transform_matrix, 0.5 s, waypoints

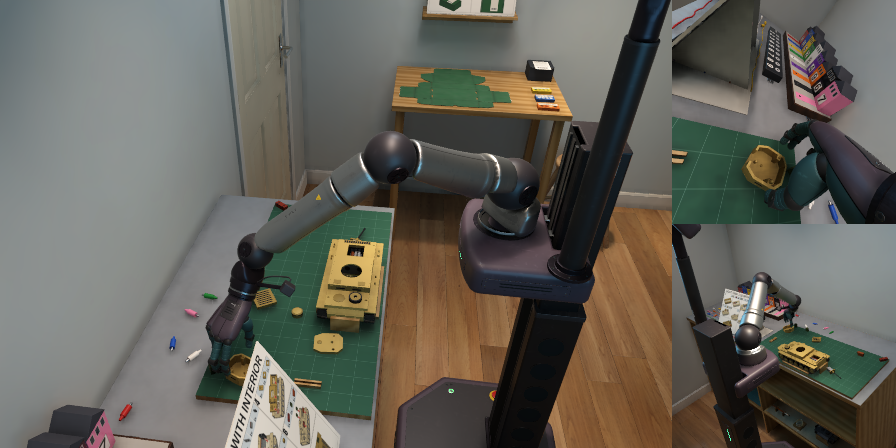R 626 334 76, 0 0 -100, 38 92 0, 70, tips 15 4 124, 24 89 125, 6 89 125, -10 40 66, -22 39 59. Base. Camera 291 1112 1010, 12 -81 -58, -99 -15 0
matrix: -0.925 0.380 -0.001 0.626 0.380 0.925 0.003 0.334 0.002 0.003 -1.000 0.076; gripper: 0.070; thumb: 0.015 0.004 0.124; index: 0.024 0.089 0.125; middle: 0.006 0.089 0.125; ring: -0.010 0.040 0.066; little: -0.022 0.039 0.059
base: 0.000 0.000 0.000

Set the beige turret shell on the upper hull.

matrix: -0.924 0.382 0.000 0.621 0.382 0.924 0.004 0.336 0.001 0.004 -1.000 0.046; ring: -0.010 0.041 0.065; little: -0.021 0.039 0.058
